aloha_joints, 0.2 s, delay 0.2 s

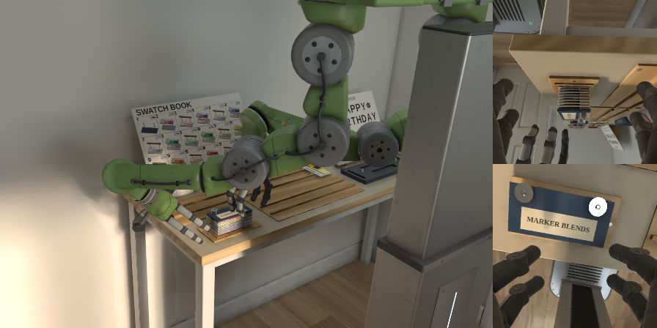R joints -51 -4 47 63 132 128 -99, 368 145 84, 7 1 -100, 24 -97 0, 69, tips 19 -42 145, 18 43 145, -18 43 145, -18 -43 145. L joints 42 -6 57 32 158 145 -93, 410 310 59, 2 -71 -70, 100 3 0, 126, tips 19 72 147, 18 -72 147, -18 -71 147, -18 71 147. Torso joints 773. Base. Camera -591 863 711, 74 -55 -39, -58 -82 4
[0.731, -0.108, 1.000, 0.555, 2.754, 2.535, -1.624, 1.00, 0.019, 0.072, 0.147, 0.018, -0.072, 0.147, -0.018, -0.071, 0.147, -0.018, 0.071, 0.147, -0.895, -0.074, 0.821, 1.094, 2.297, 2.239, -1.730, 0.55, 0.019, -0.042, 0.145, 0.018, 0.043, 0.145, -0.018, 0.043, 0.145, -0.018, -0.043, 0.145, 0.773, 0.000, 0.000, 0.000]

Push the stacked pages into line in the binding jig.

[0.731, -0.107, 0.999, 0.554, 2.755, 2.534, -1.624, 1.00, 0.019, 0.072, 0.147, 0.018, -0.072, 0.147, -0.018, -0.071, 0.147, -0.018, 0.071, 0.147, -0.919, -0.159, 0.836, 1.190, 2.244, 2.266, -1.538, 0.56, 0.019, -0.043, 0.145, 0.018, 0.043, 0.145, -0.018, 0.043, 0.145, -0.018, -0.043, 0.145, 0.773, 0.000, 0.000, 0.000]
